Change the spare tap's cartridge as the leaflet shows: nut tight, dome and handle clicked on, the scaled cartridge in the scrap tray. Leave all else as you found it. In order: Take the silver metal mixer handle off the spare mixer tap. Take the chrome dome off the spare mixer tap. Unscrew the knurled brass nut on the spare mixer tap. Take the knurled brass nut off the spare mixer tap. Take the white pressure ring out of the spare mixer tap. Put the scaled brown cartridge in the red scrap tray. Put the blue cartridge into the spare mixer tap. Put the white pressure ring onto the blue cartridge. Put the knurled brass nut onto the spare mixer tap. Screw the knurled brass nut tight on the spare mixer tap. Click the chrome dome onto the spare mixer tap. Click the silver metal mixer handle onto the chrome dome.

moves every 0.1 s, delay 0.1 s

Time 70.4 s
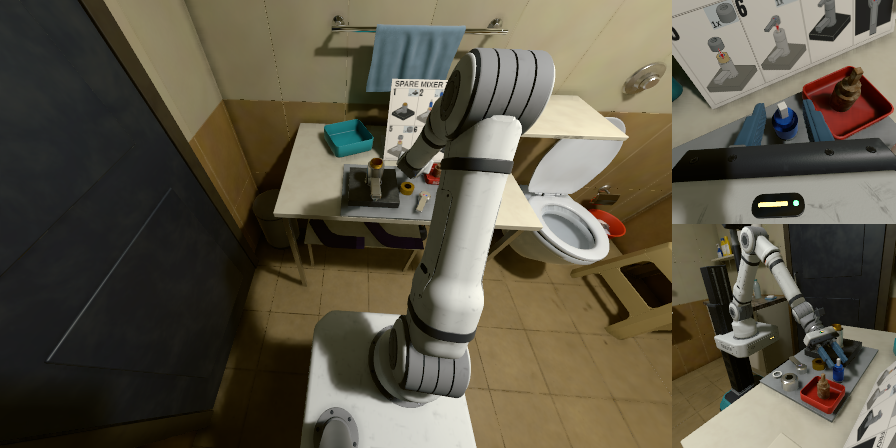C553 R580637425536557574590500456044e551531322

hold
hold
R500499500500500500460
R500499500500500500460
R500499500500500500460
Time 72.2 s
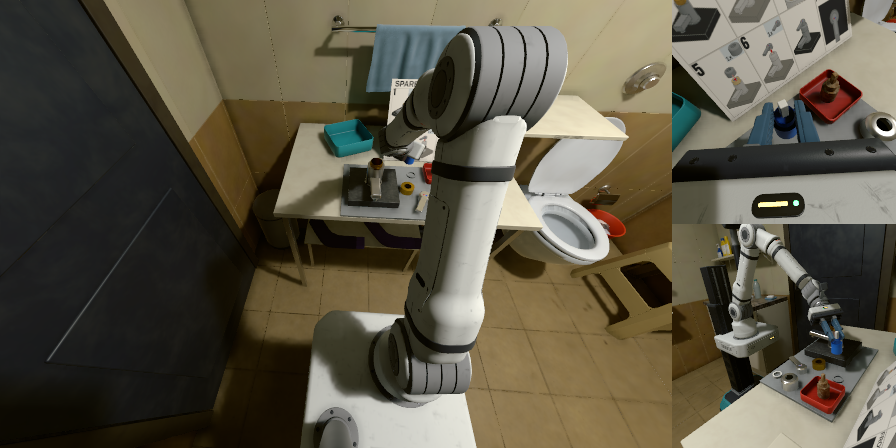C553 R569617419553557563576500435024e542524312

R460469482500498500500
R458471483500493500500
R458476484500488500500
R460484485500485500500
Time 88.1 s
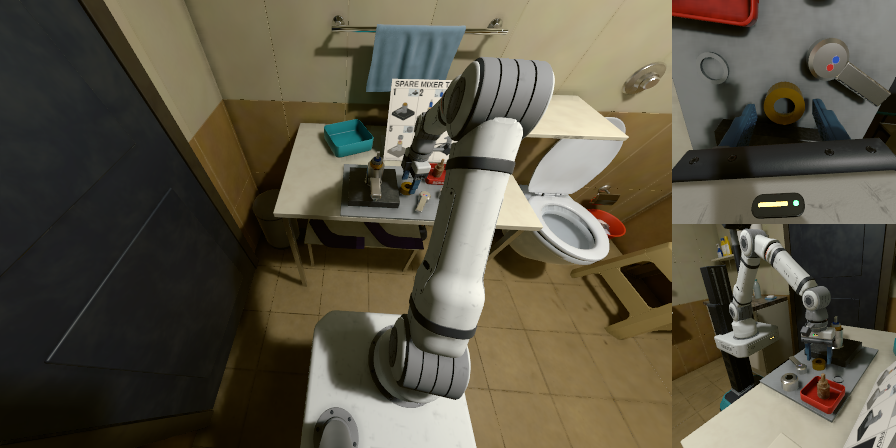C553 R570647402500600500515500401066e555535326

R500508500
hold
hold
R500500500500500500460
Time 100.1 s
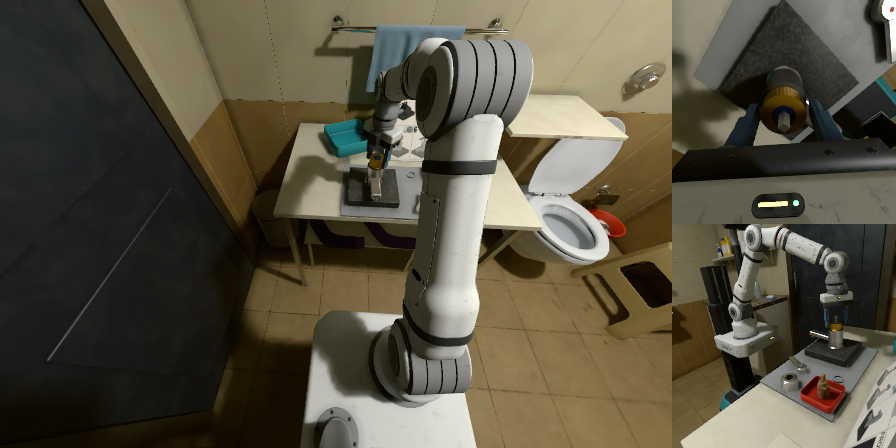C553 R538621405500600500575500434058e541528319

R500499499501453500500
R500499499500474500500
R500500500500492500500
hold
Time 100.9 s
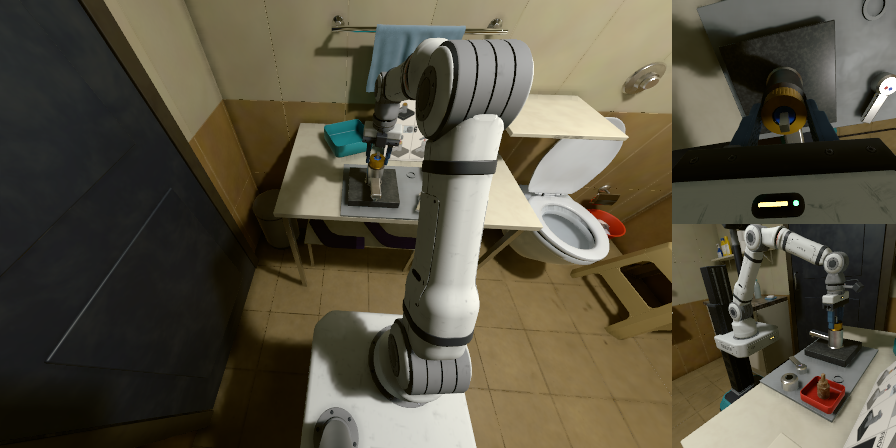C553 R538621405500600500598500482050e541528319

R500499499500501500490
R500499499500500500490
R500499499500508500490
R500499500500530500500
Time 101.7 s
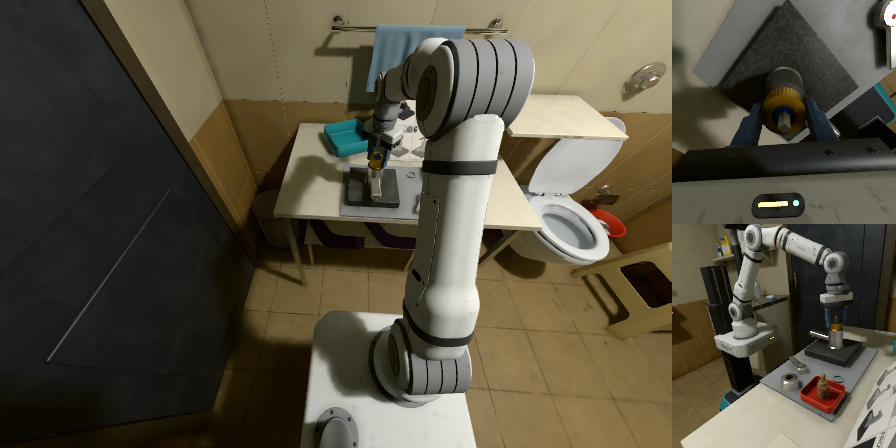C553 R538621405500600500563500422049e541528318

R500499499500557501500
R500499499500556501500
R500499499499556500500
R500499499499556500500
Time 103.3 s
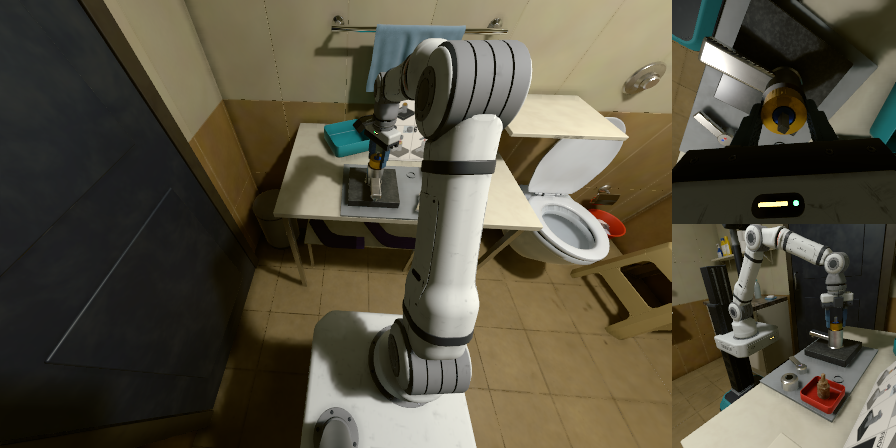C553 R538622405501600500455501589049e541528319

R499499499500556501500
R499499499500556501500
R499499499500556500500
R499499499500557500500
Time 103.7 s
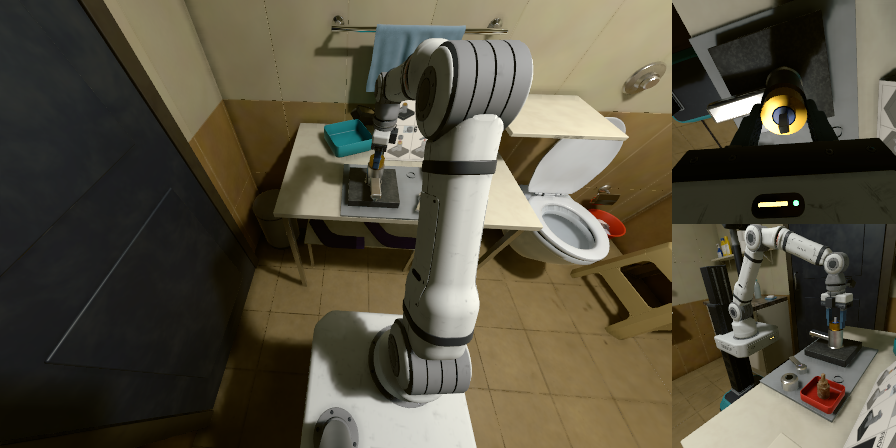C553 R538622405500600500535500594049e541528319

R499499499500557500500
R499499499500556500500
R499499499500547500500
R499499499500526500500
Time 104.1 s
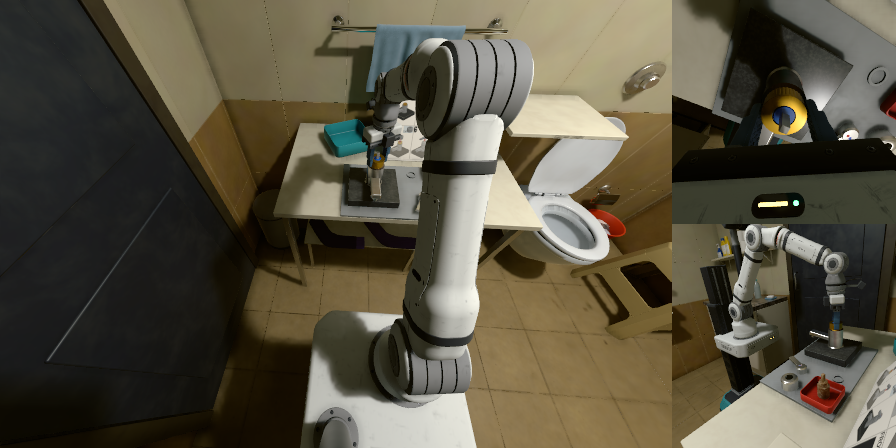C553 R538622405500600500593500538049e541528319

hold
R499499499500501500500
hold
hold
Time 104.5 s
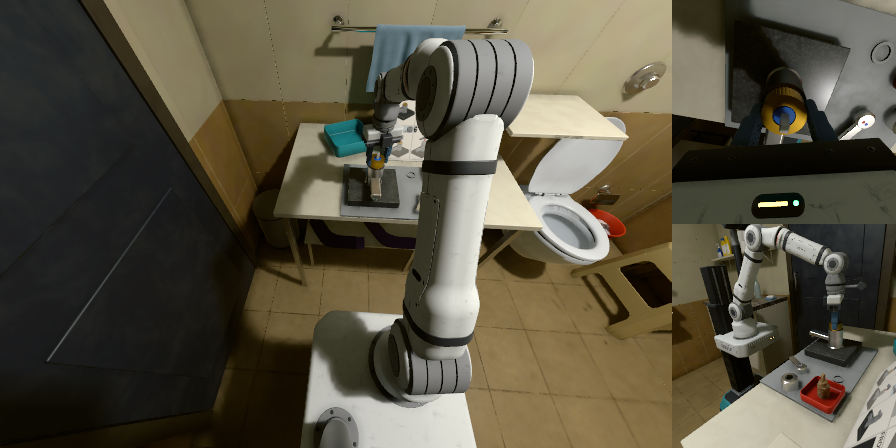C553 R538622405500600500597500524049e541528319

R499499499500499500510
R499499499500499500509
R500499500
hold
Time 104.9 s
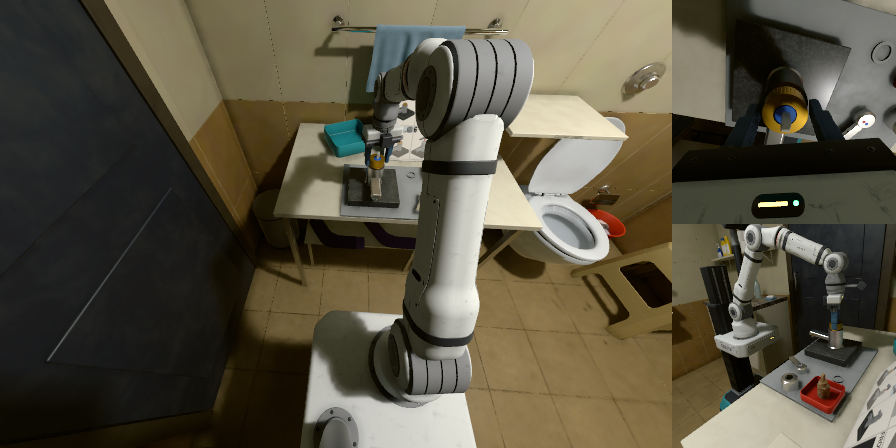C553 R538621405500600500597500524058e541528319

R500500500500492500500
R500500500500472500500
R500500500500455500500
R500500500500448500500
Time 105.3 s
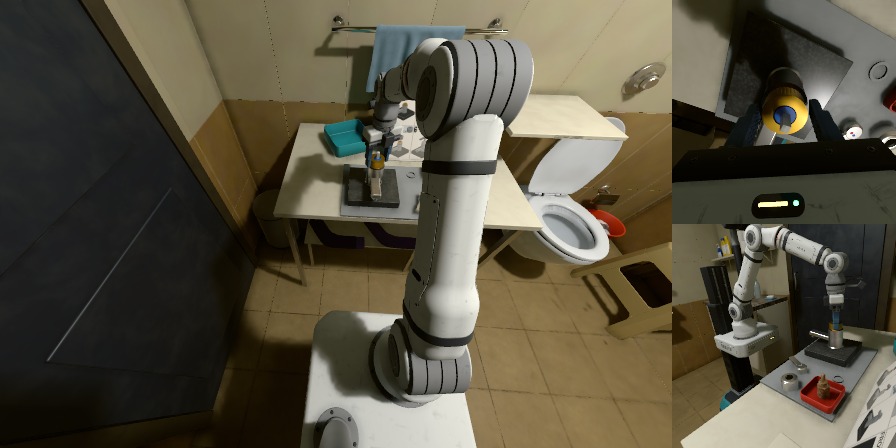C553 R538622405500600500587500549058e541528319

R500500499500448500500
R500500499500448500500
R500500500500447500500
R500499500500447500500
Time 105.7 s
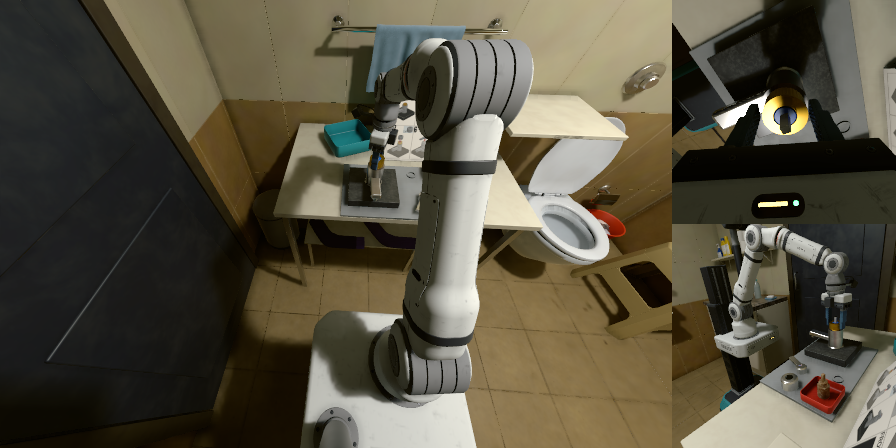C553 R538622405500600500527500596058e541528319

R500499500501448500500
R500500500501448500500
R500500500500447500500
R500500500500447500500
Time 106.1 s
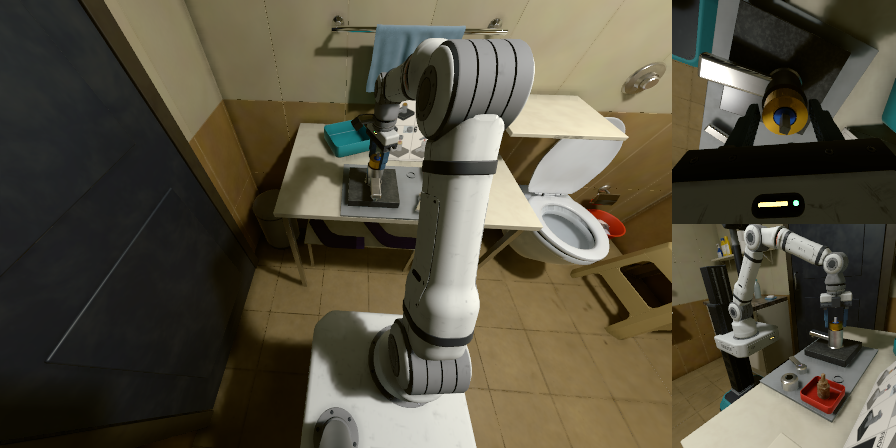C553 R538622405500600500451500587058e541528319

R500500500500448500500
R500499500500448500500
R500500500500448499500
R500500500501447499500
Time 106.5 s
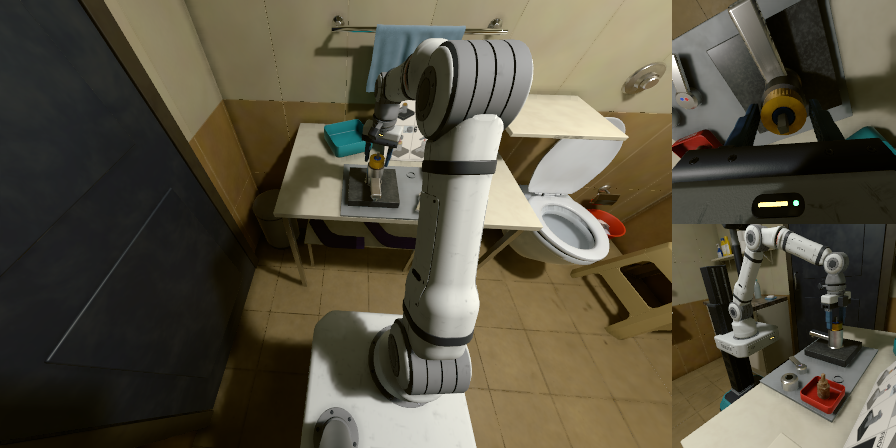C553 R538621405500600500404500528058e541528319

R500500499501447500500
R500499499500448500500
R500500500500448500500
R500500501500447500500
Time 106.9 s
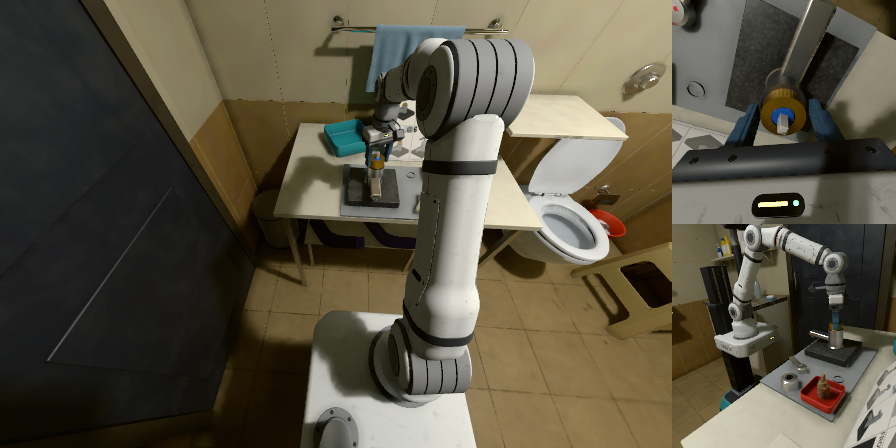C553 R538621405500600500412500452058e541528319

R501500500500447500500
R500499500500448500500
R500499499501448500500
R500500500501448499500
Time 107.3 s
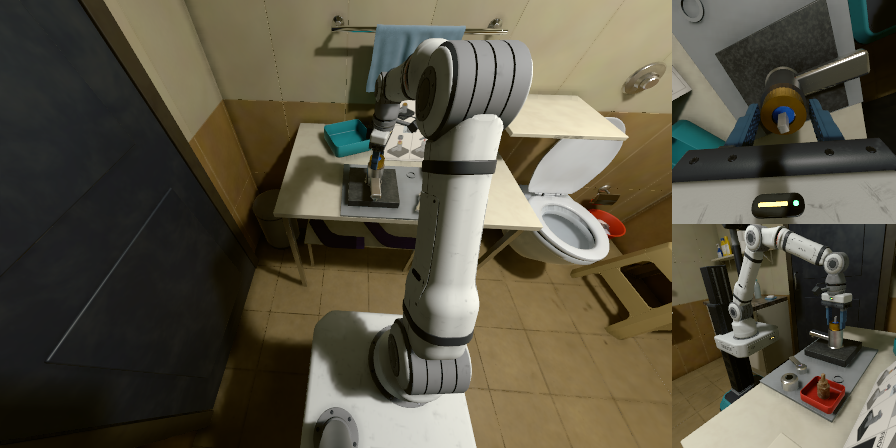C553 R538621405499600500472499404058e541528319

R500500500501448499500
R499500500500447500500
R500500499500447500500
R501500500500448500500
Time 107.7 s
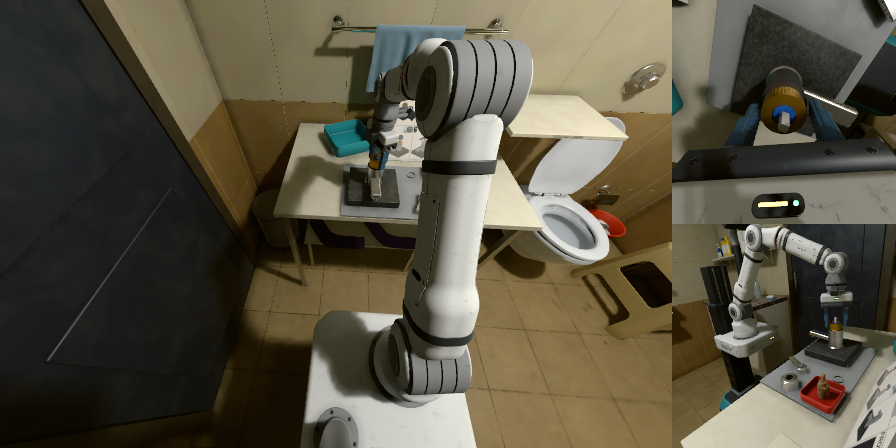C553 R538622405500600500548500412058e541528319

R500499500500448500500
R500500500501447500500
R500500500501455500500
R500499500500476500500
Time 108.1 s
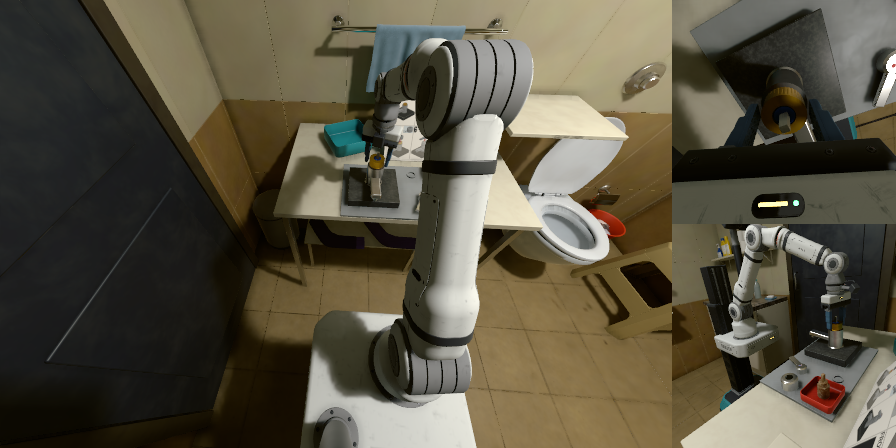C553 R538622405500600500595500470058e541528319

R500499500500493500500
hold
R500500499500500500460
R500500500500500500460
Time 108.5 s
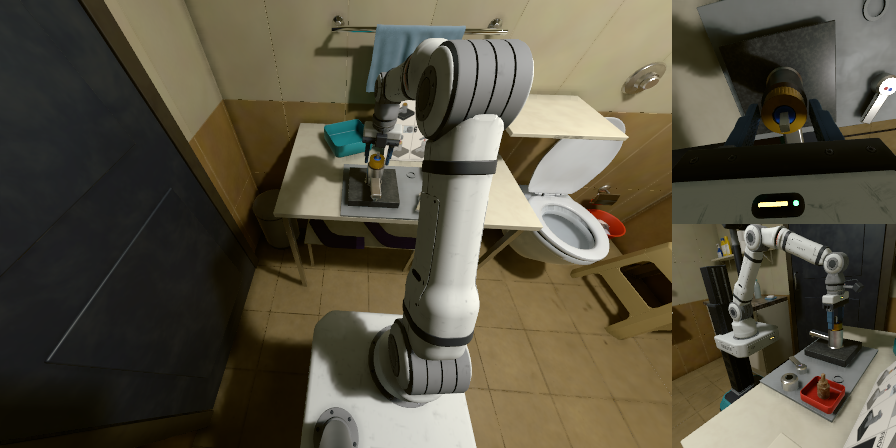C553 R538621405500600500599500483058e541528319

R500500500500500500460
R500500500500501500460
R500500500500501500490
R500500500500500500490
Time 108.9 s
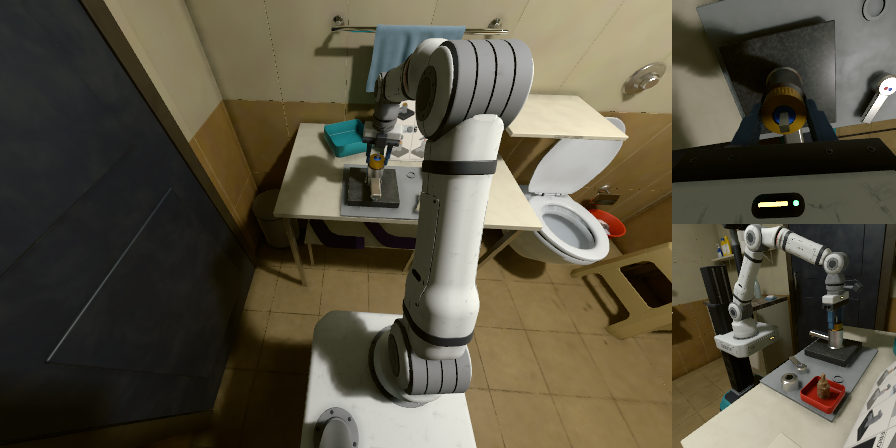C553 R538622405500600500598500483049e541528319

R500500500500508500490
R500500500500530500500
R500500500500548500500
R500500500500555500500
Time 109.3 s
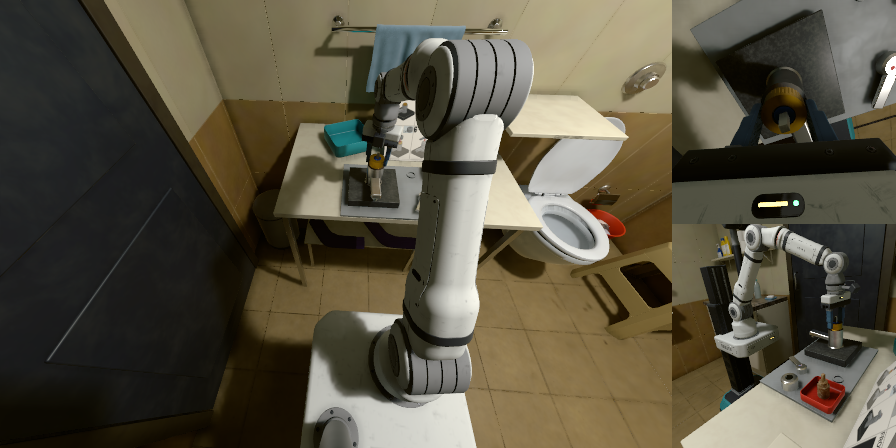C553 R538622405500600500589500455049e541528319

R500500500500556501500
R500500500499557501500
R500500499500557501500
R500500499500556500500
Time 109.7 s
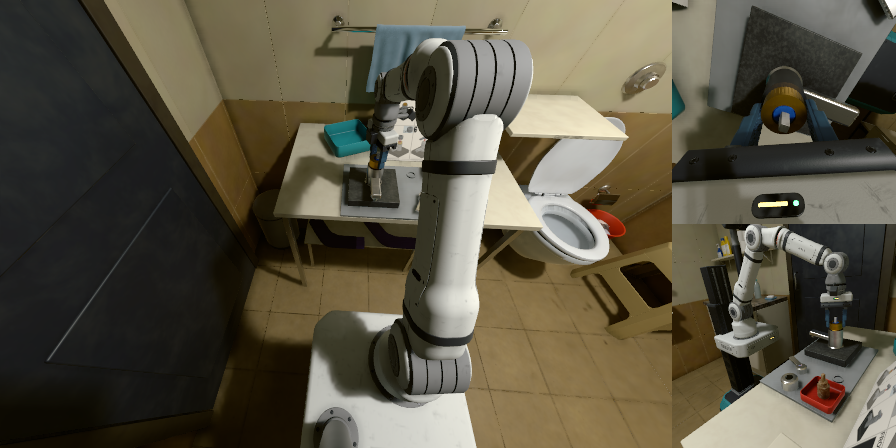C553 R538622405500600500526500404049e541528319

R500500499499556500500
R500500499499556500500
R500500499499556500500
R500500499499556501500
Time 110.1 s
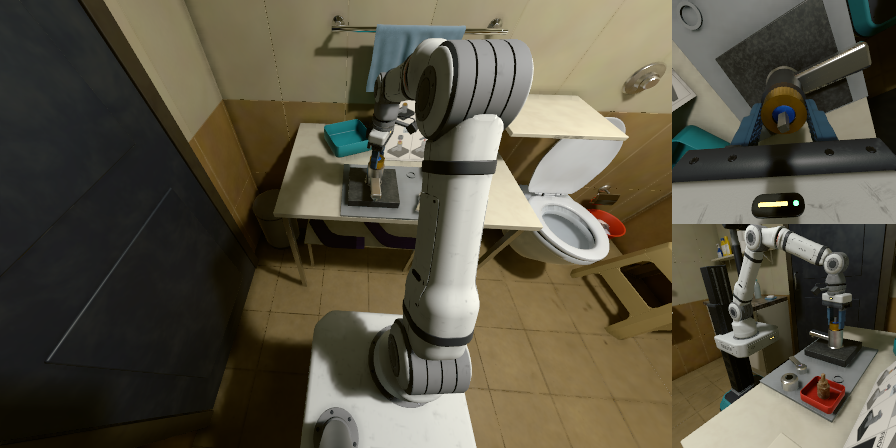C553 R538622405500600500446501416049e541528319

R500500499499557501500
R500500498499557501500
R500500498499556501500
R500500498499556501500
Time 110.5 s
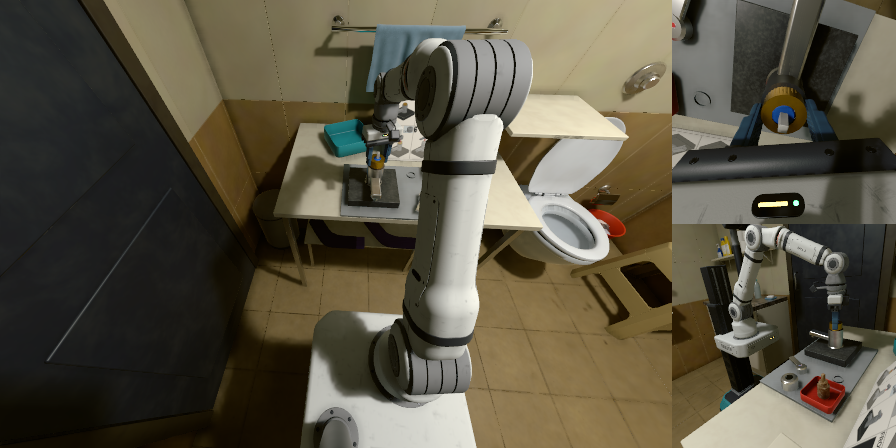C553 R538622405501600500401501484049e541528319

R500500498499556501500
R499500498500556502500
R499500498500557501500
R499500498500557501500
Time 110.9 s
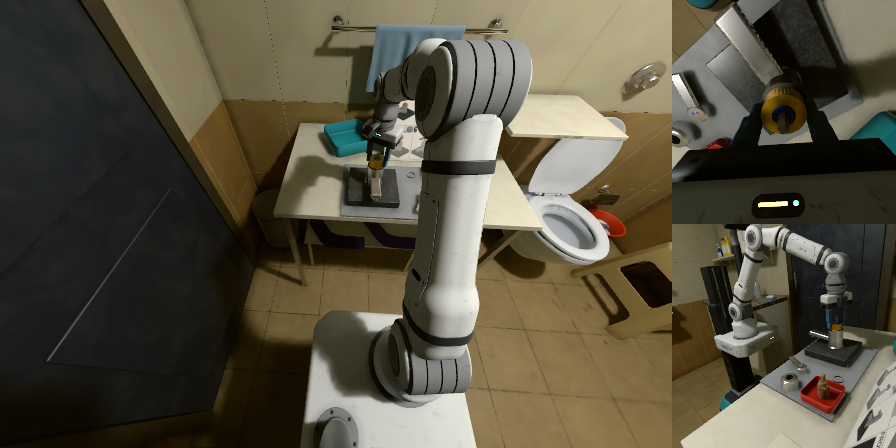C553 R538622405501600500422501562049e541528319

R499500499500556501500
R499500499500556501500
R499500499500556501500
R499500499500556501500
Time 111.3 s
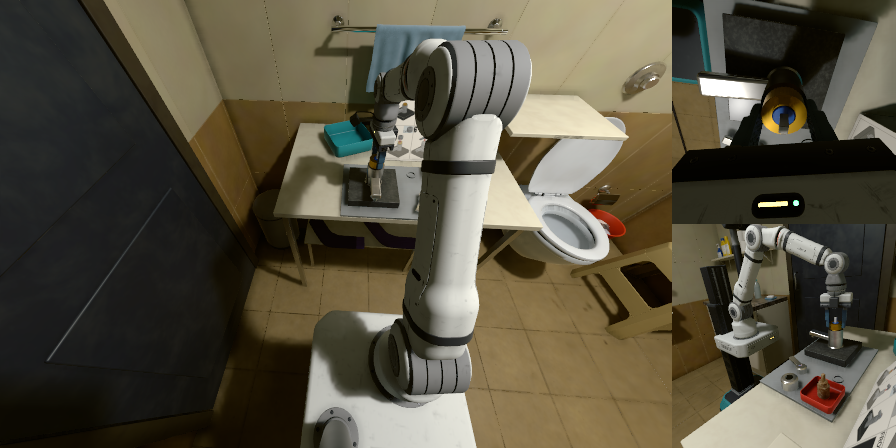C553 R538622405501600500494500600049e541528319

R499500499500556501500
R499500499500557501500
R499500499500557501500
R499500500500556500500
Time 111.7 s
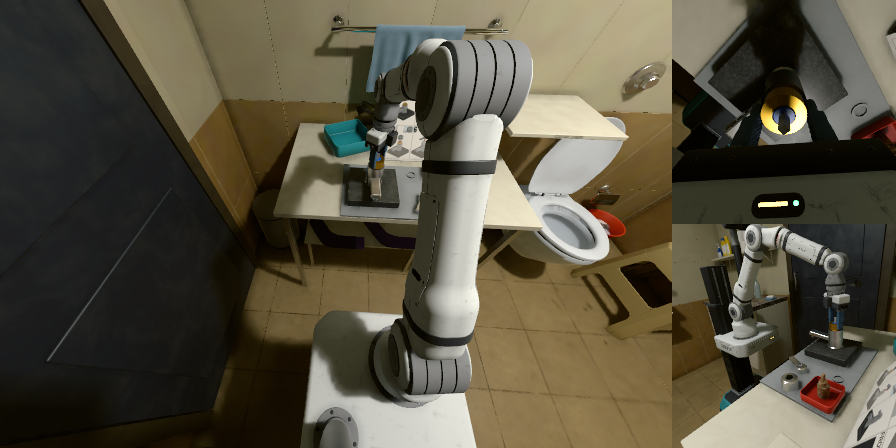C553 R538622405500600500570500571049e541528319

R499500500500547500500
R499500500500526501500
hold
R499500500500501501500
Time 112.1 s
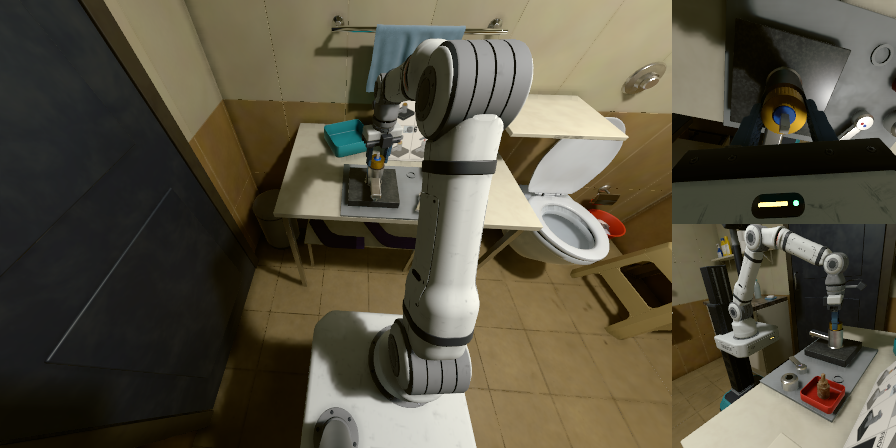C553 R538622405500600500597500525049e541528319

hold
R499500500500500500510
R499500500500500500509
hold
hold
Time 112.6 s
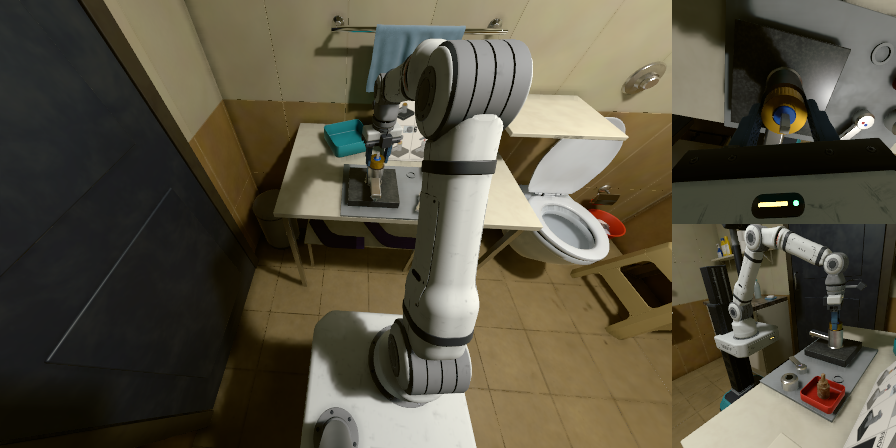C553 R538622405500600500597500525056e541528319

R501500500500491501500
R501500500500470500500
R500499500500452500500
R499499499500445500500
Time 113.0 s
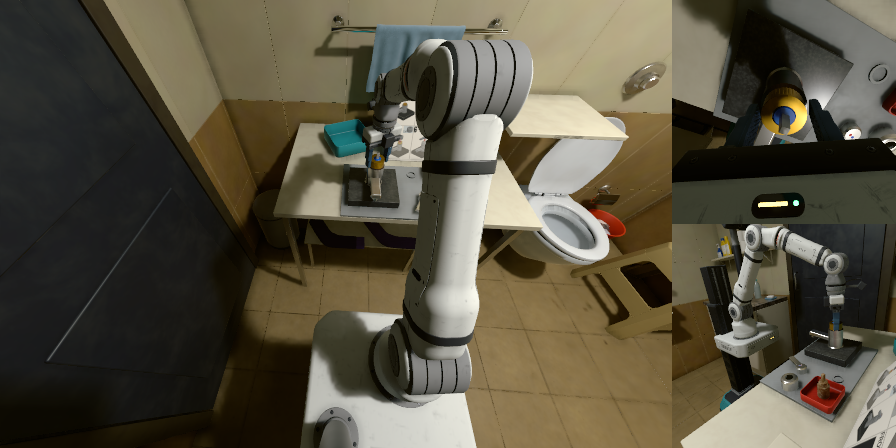C553 R538622405500600500586500552058e541528319

R500500499500444500500
R501500500500444500500
R500500500500444500500
R500500500501444500500
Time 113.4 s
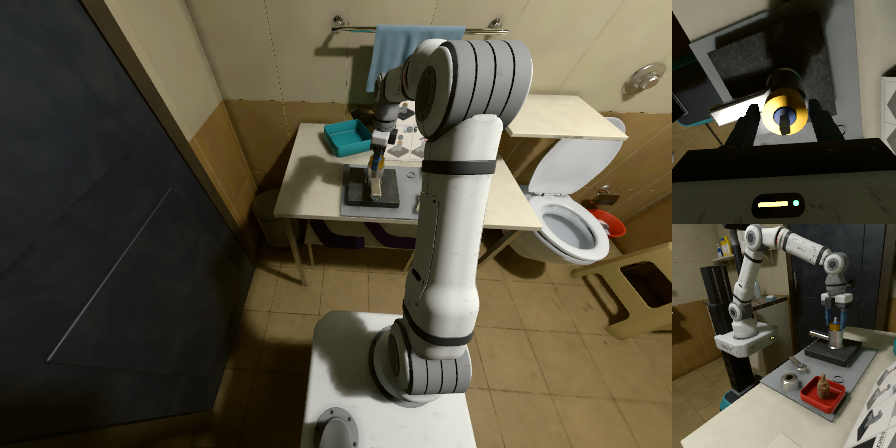C553 R538622405500600500519500598058e541528319

R500500500501444500500
R500499500500444500500
R500500500500444500500
R500500500500444500500
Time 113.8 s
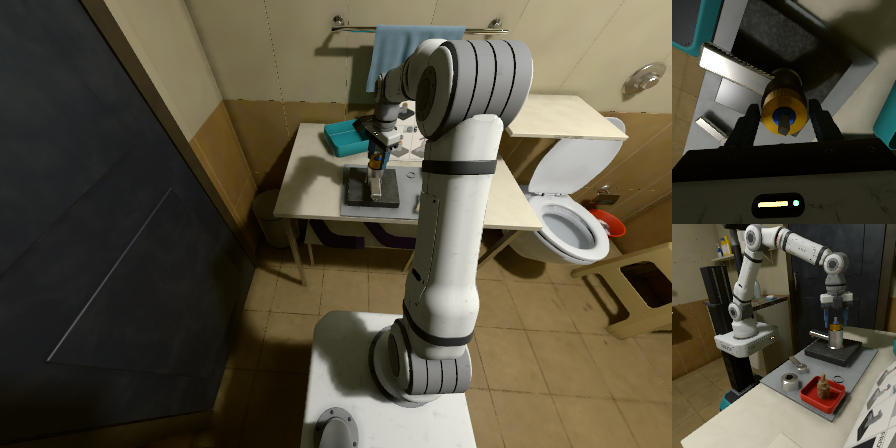C553 R538622405500600500440500580058e541528319

R500500499500444500500
R500499500501443499500
R500499500501443500500
R500500500500444500500
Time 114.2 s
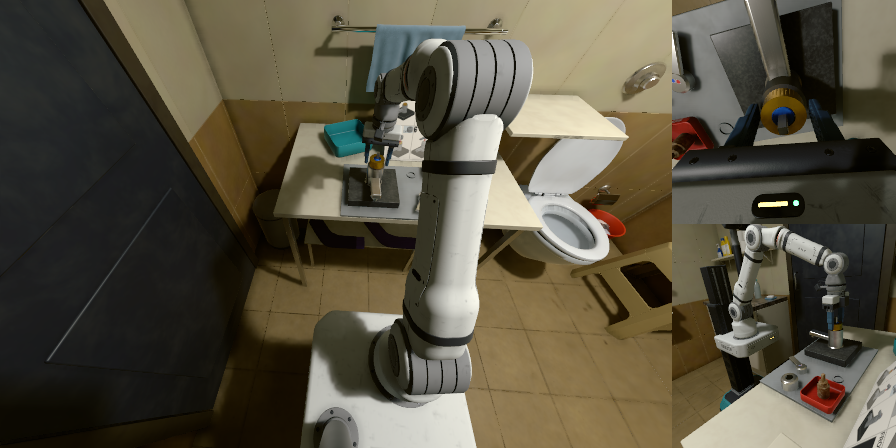C553 R538622405500600500400500509058e541528319

R501500500500444500500
R500500500500444499500
R500499499501444499500
R500500500501444500500
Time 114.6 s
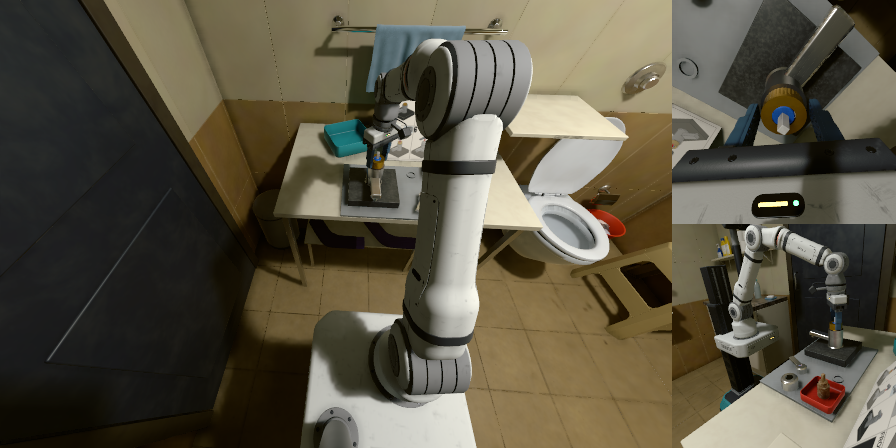C553 R538622405500600500426500432058e541528319

R500500500500444500500
R500500500500444500500
R500500500500444500500
R500499499501444500500
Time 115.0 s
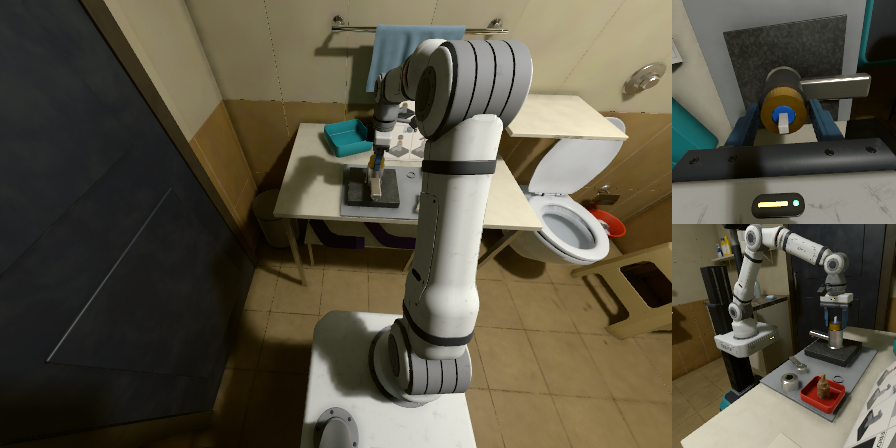C553 R538622405500600500501500400058e541528319

R500500500501444500500
R500500500500444500500
R500500500500444499500
R500500500501444500500
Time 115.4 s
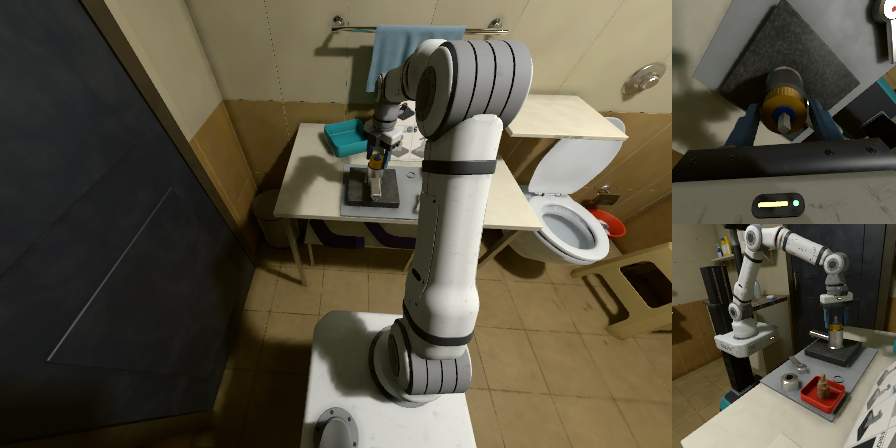C553 R538622405500600500575500434058e541528319

R500499499501452500500
R501499500500474500500
R500500500
hold
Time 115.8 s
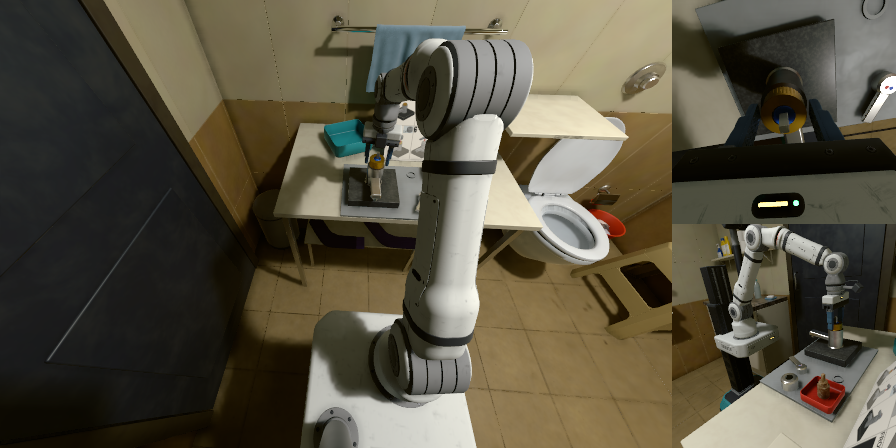C553 R538622405500600500598500482058e541528319

R500500500500500500460
R500499500500500500460
R500500500500500500460
R500500499500500500460
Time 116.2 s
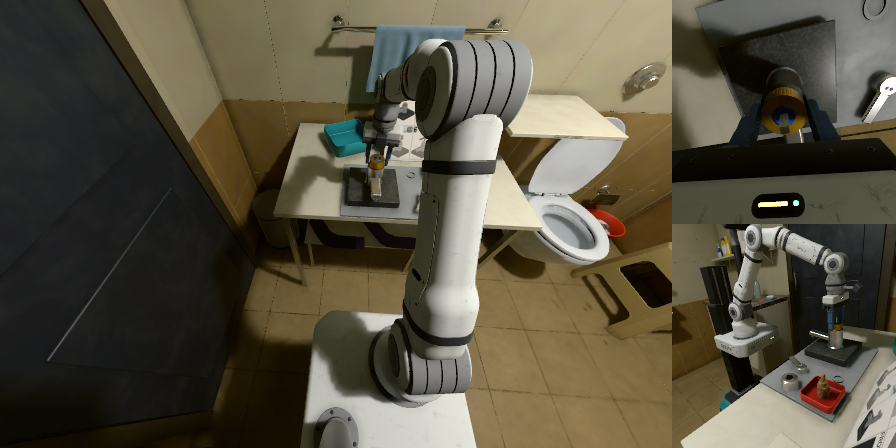C553 R538622405500600500598500482050e541528319

R500500499500500500490
R500500499500500500490
R500500499500509500490
R500500499500529500500
R500500499500546500500
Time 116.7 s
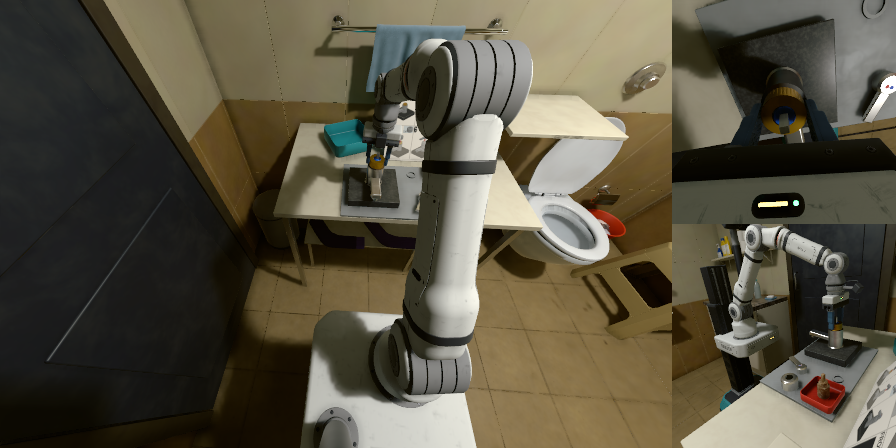C553 R538622405500600500597500477049e541528319

R500500499500553500500
R500500499500555500500
R500500499500555500500
R500500499500551500500
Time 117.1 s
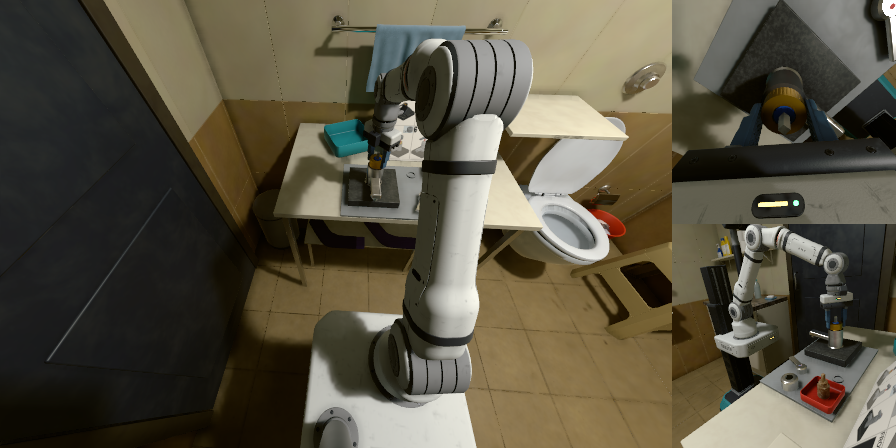C553 R538622405500600500557500418049e541528319

R500500499500542501500
R500500499500535501500
R500500499500532501500
R500500499499532500500
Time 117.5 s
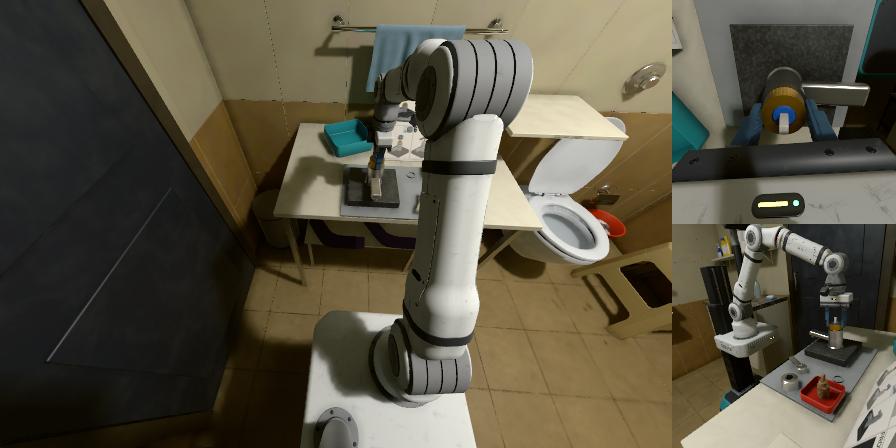C553 R538622405500600500497500400049e541528319

R500500499499532500500
R501500499500528500500
R501500499500517500500
R500500499
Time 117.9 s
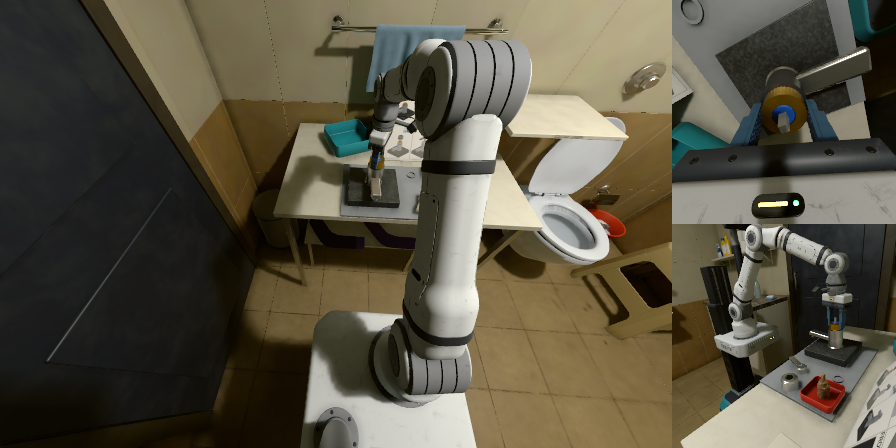C553 R538622405500600500457500410050e541528319

hold
hold
R499500499500502501511
hold
hold
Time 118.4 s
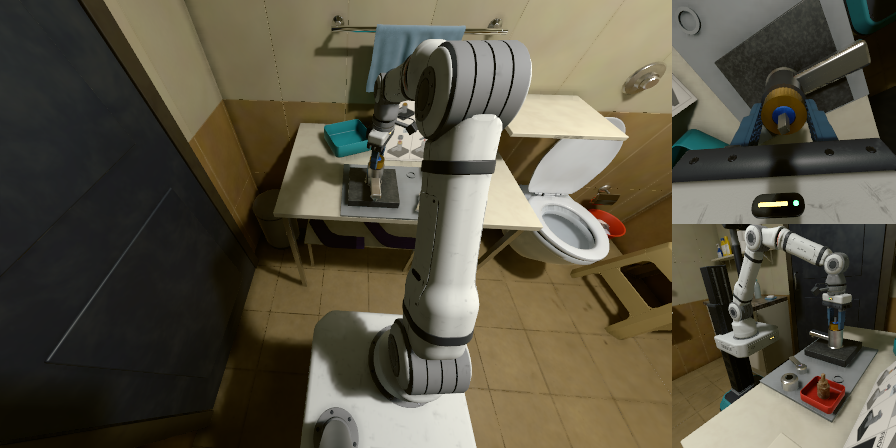C553 R538622405500600500452500412049e541528319

R500500500
R501495500500500500500
R501483500500499499500
R502473499499496497500
